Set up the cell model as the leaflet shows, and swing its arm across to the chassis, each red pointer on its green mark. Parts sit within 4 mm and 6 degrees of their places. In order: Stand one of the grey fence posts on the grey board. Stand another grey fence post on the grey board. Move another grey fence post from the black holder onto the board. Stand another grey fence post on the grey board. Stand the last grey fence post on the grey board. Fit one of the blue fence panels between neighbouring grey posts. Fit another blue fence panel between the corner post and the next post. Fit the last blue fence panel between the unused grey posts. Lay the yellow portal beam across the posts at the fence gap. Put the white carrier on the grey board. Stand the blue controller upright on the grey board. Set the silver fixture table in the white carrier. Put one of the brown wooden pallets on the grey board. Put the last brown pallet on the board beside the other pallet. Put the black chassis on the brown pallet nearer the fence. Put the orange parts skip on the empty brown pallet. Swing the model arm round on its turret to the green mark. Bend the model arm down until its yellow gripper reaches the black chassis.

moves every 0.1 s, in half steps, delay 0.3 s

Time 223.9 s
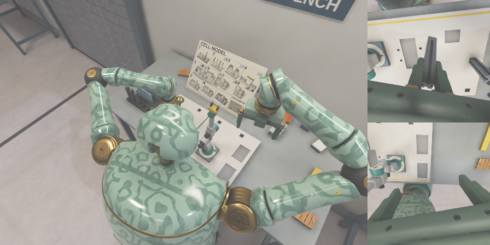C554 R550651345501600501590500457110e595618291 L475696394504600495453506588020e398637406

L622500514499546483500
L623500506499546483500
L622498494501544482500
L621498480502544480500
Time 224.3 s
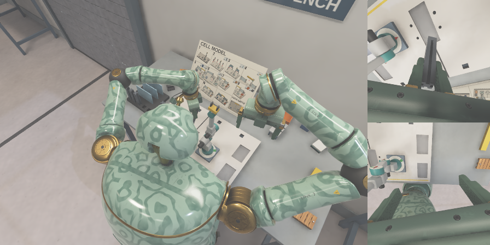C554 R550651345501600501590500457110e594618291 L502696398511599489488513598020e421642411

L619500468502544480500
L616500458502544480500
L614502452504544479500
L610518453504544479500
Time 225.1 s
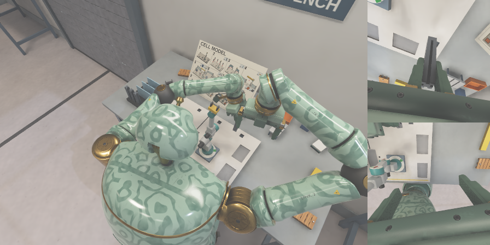C554 R550651345501600501590500457110e595618291 L554699386525594477556506583020e466657398

hold
hold
hold
hold
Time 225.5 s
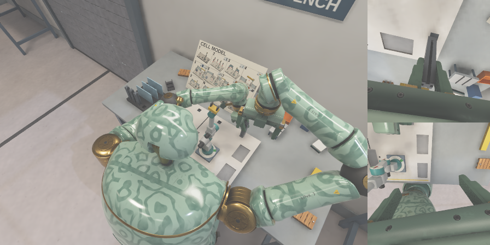C554 R550651345501600501590500457110e595618291 L560707383529593476565500576020e472665392

hold
L497498500
hold
L497498500
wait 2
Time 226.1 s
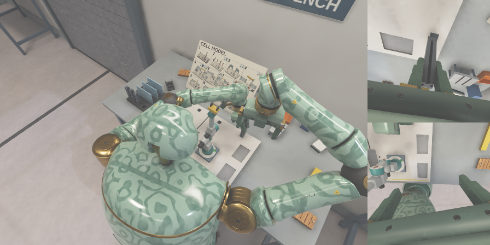C554 R550651345501600501590500457110e595618291 L560707383529593476565500576020e472665393

L500498500
L500502503
L501506504
L502508506
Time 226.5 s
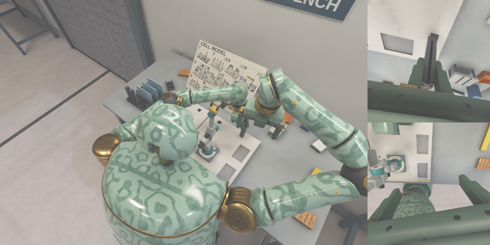C554 R550651345501600501590500457110e595618291 L560707383529593476565500576020e472665393

L501508504
L498508501
L499510498
L499510498
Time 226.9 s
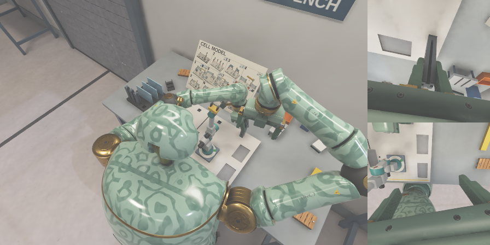C554 R550651345501600501590500457110e595618291 L560709385528593476565500576020e472666392

L500510500
L500510500
L499510498
L499510498
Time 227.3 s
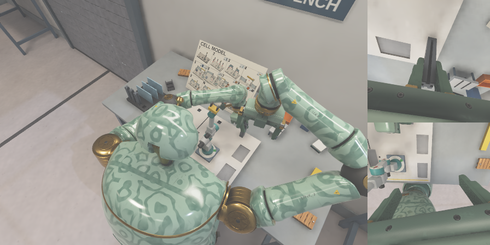C554 R550651345501600501590500457110e595618291 L560711385529593476565500576020e472667392

L500508500
hold
hold
L500502500501500502516
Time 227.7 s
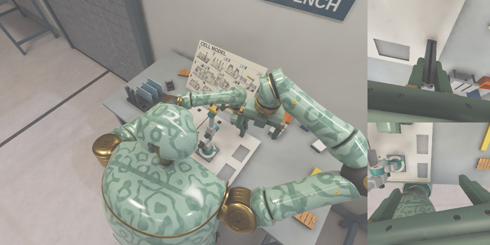C554 R550651345501600501590500457110e595618291 L560713385529593476565500576020e472668392

L500500500
hold
hold
hold
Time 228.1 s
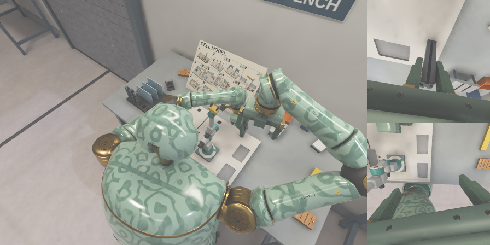C554 R550651345501600501590500457110e595618291 L560713385528593476565500576036e472668392

hold
L499470498
L499440498
L499430498
L494434502
L458440520501500502500e466460531
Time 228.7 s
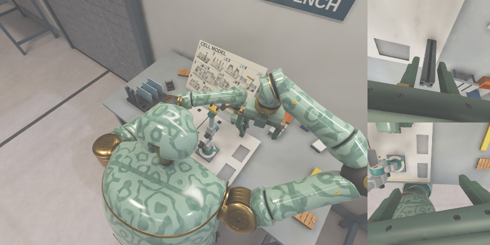C554 R550651345501600501590500457110e595618291 L560711385528593476565500576036e472667392

L417448537504500505500
L393468548505502506500
L382486551505502509500
L381496552505500509500
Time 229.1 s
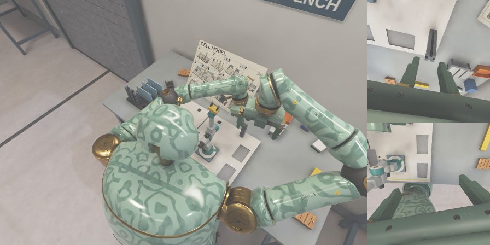C554 R550651345500600501590500457110e595618291 L556696386528593477565499576036e469658395

L379498553505500509500
L379498553505500509500
L378498552505500509500
L380500550505502509500
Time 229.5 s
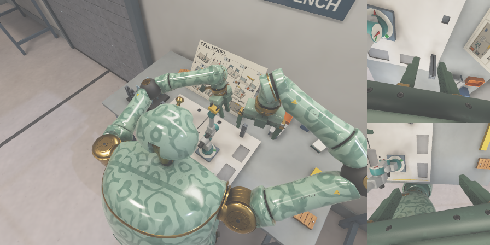C554 R550651345500600501590500457110e595618291 L532692397523595482565499576036e448655408

L379500553505502509500
L381498552505500509500
L381498552505500509500
L378498552506500508500
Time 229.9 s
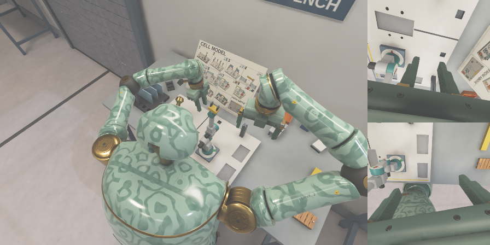C554 R550651345500600501590500457110e595618291 L505692409518597486565499576036e424654413

L378498552506500508500
L379498553505500509500
L381500552505500509500
L381500552505500509500
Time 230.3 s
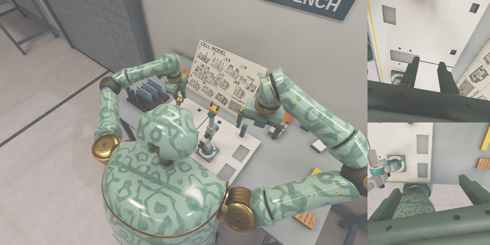C554 R550651345500600501590500457110e595618291 L479691421514599490565499576036e403654411

L378498552506500508500
L378498552506502508500
L378500552506500508500
L381504552506500508500
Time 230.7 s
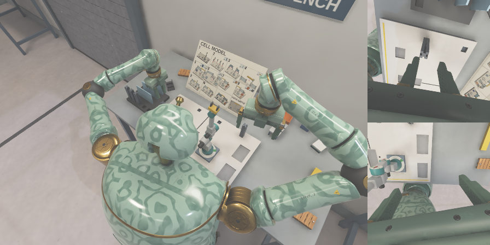C554 R550651345500600501590500457110e595618291 L453691432508599494565499576036e385654405

L387512550505500509500
L420526534503500508500
L459538516504500505500
L485526507
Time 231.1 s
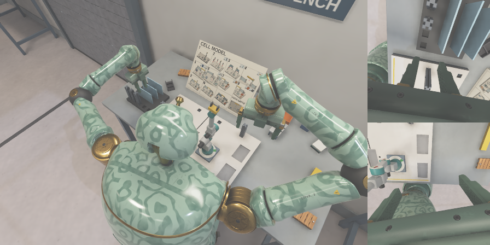C554 R550651345500600501590500457110e595618291 L427691444504600498566499576036e373656398

L496508501
hold
hold
hold
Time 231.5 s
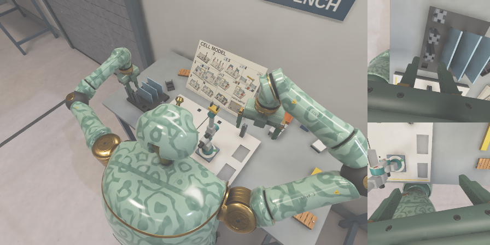C554 R550651345501600501590500457110e595618291 L416697449500600500566500576036e370659395

hold
hold
L500500497
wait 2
L500498500
hold
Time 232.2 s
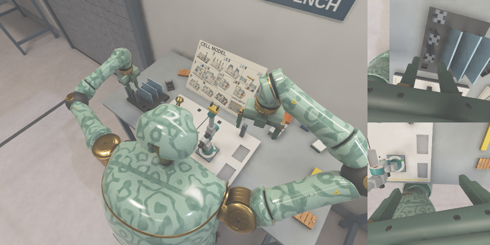C554 R550651345501600501590500457110e595618291 L416697449500600500566500576036e370659395

L501508502
L502522503
L501538502503500500500
L500552500
L500558500
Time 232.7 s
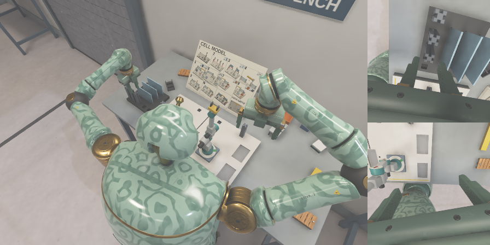C554 R550651345501600501590500457110e595618291 L416698449500600500565500576036e370659395

L499560498
L499550498
L499530498
L499514498500500500477
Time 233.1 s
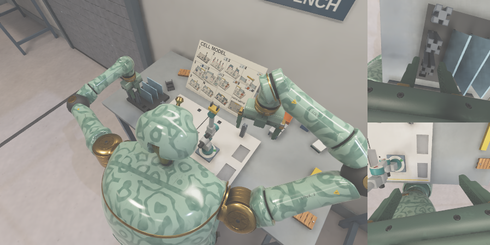C554 R550651345501600501590500457110e595618291 L416710449500600501566499576036e369663394

L500506500
L500504500
hold
hold
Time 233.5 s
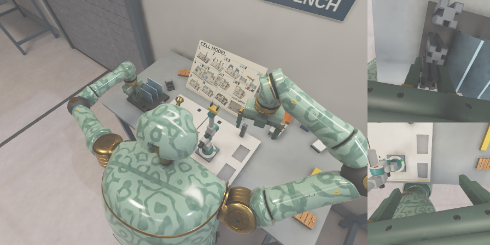C554 R550651345501600501590500457110e595618291 L416717449500600501566499576020e369665394

hold
L499502498500500500504
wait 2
L500458500
L502412499
L505382496
L514378495499500498500
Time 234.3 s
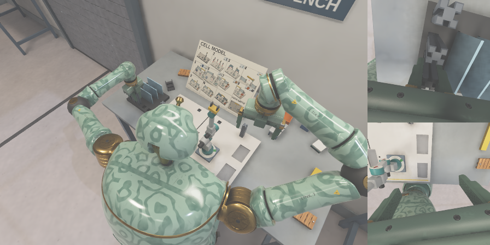C554 R550651345501600501590500457110e595618291 L416716449500600501566499575020e369666394

L540388487
L572408475
L597444465
L614474457
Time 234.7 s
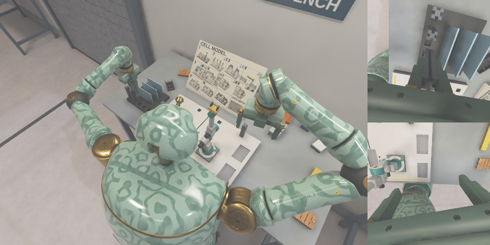C554 R550651345501600501590500457110e595618291 L418691449501600501565498576020e371658396

L618492456
L618496456
L620498455
L620498455
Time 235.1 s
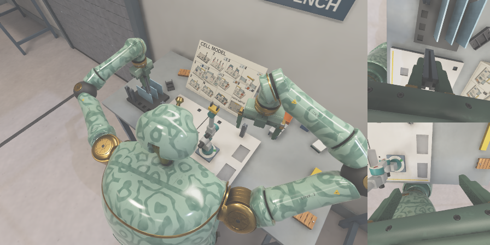C554 R550651345501600501590500457110e595618291 L440681441500600501565499576020e381650402

L621498457
L621498457
L621498457
L620498455
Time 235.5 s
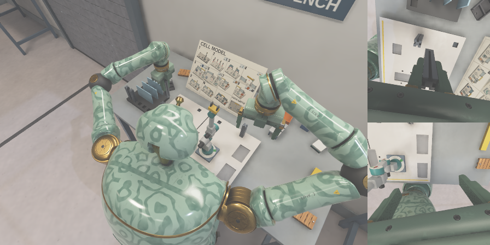C554 R550651345501600501590500457110e594618291 L467681431500600501565500576020e398646409

L620500455
L620500455
L621500457
L619504458
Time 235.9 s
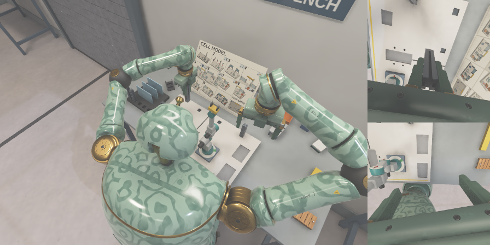C554 R550651345501600501590500457110e594618291 L493681422499600500566500576020e421643411

L611526460
L599552464
L567584476
L535608486
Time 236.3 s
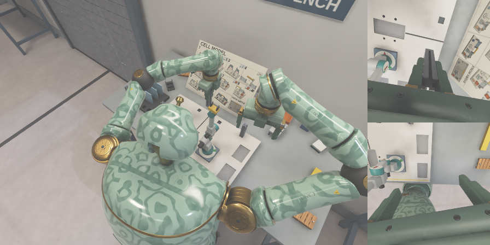C554 R550651345501600501590500457110e594618291 L520682412499600500565500576020e446641406

L514598495
L503570500500500500500
L498538501
hold
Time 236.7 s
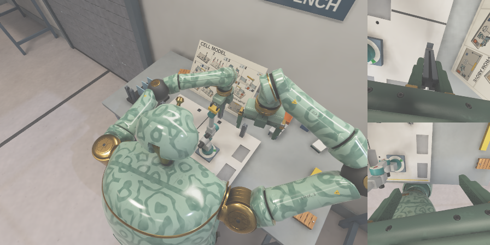C554 R550651345501600501590500457110e595618291 L532702407500600500566500576020e460652401

hold
hold
hold
hold
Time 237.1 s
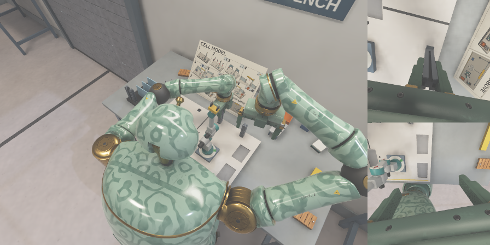C554 R550651345501600501590500457110e595618291 L533709408500600500566500576020e461658402

L497498500
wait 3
L500502500
L498506501
L498508501
L500508503
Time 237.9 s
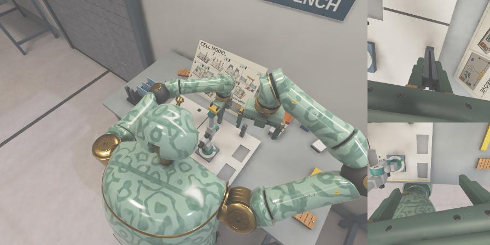C554 R550651345501600501590500457110e595618291 L532709408500600500565500576020e460658402

L500510503
L500510500
L499510498
L499510498
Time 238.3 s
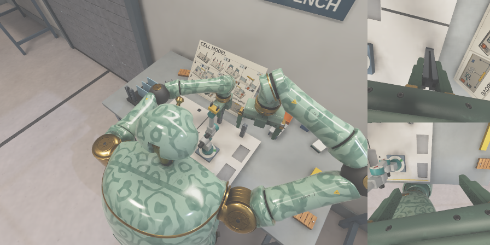C554 R550651345501600501590500457110e595618291 L532710408500600500565500576020e460659402

L499510498
L499510498
L499510498
L500508500
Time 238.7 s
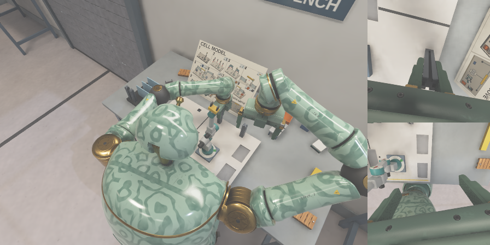C554 R550651345501600501590500457110e595618291 L532713409500600500566500576020e460661402

L500508500
hold
hold
L499502498500500500516
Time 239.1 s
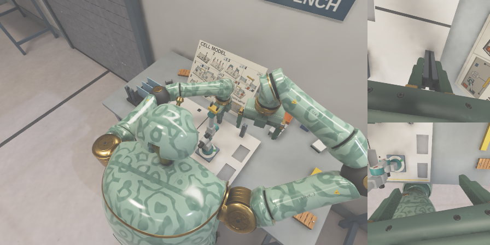C554 R550651345501600501590500457110e595618291 L532715409500600500566500576020e460663402

L499500498
hold
hold
hold
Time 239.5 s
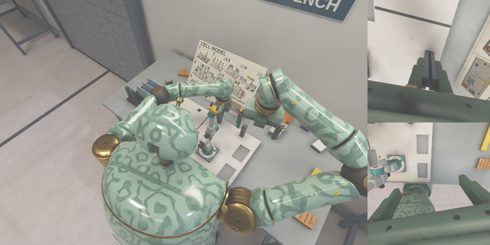C554 R550651345501600501590500457110e595618291 L532716408500600501566500575031e460663402

hold
L500468500
L500436500
L499424498
L493428501
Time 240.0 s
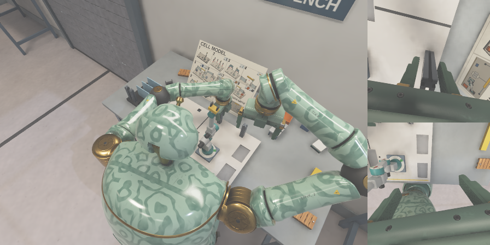C554 R550651345501600501590500457110e595618291 L532715408500600500566500576036e460663402

L461434515
L425444528
L400464537
L388486542
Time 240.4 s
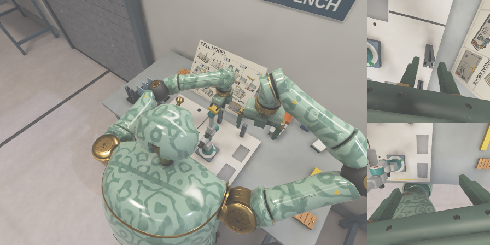C554 R550651345500600501590500457110e595618291 L531699409500600501566499575036e460654402

L386494543
L386496543
L385498541
L384498542
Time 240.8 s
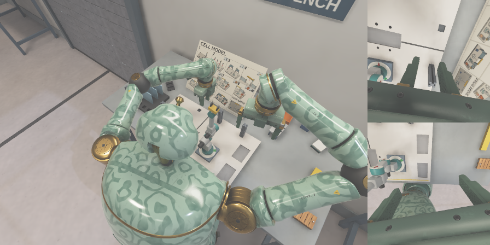C554 R550651345500600501590500457110e595618291 L509693417500600501566499576036e440649410

L384498542
L385498541
L385498541
L386498543
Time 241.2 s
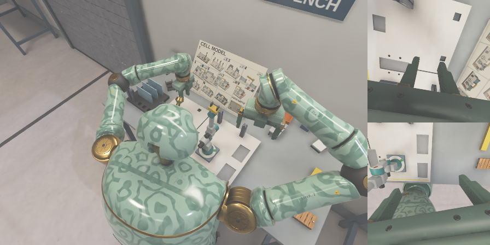C554 R550651345500600501590500457110e595618291 L484692427501600501566499576036e416650412

L385498544
L385498541
L385498541
L385498541
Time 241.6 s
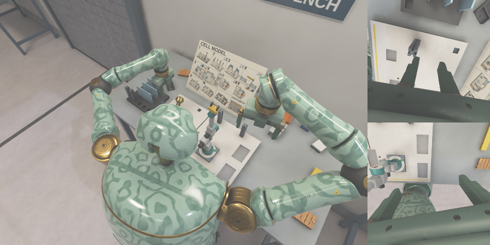C554 R550651345500600501590500457110e595618291 L459691436500600501566499575036e396652409

L386498543
L388498542
L389502540
L395510538500500500500
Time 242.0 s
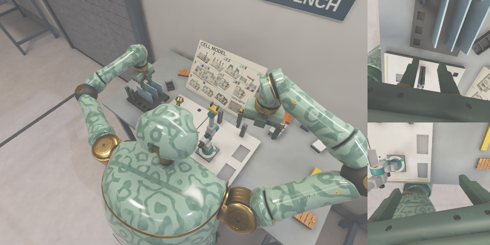C554 R550651345500600501590500457110e595618291 L437691445500600501566499575036e380654402

L428526525
L464536513
L488526504
hold
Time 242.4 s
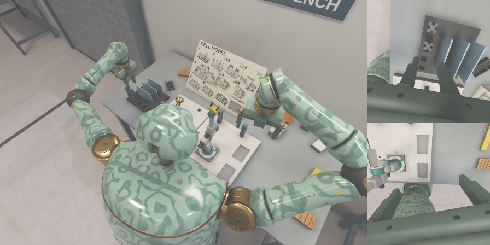C554 R550651345501600501590500457110e595618291 L410692454501600500566499576036e372656397

hold
hold
hold
hold
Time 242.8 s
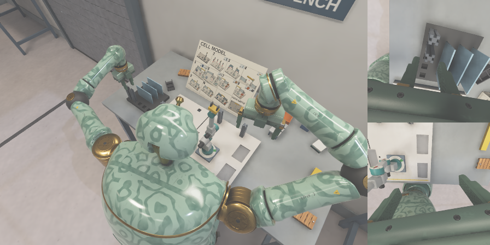C554 R550651345501600501590500457110e595618291 L408697455500600501566499575036e370659395

L502498499
hold
L502500499
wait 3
L500532500
L500568500
L498580501
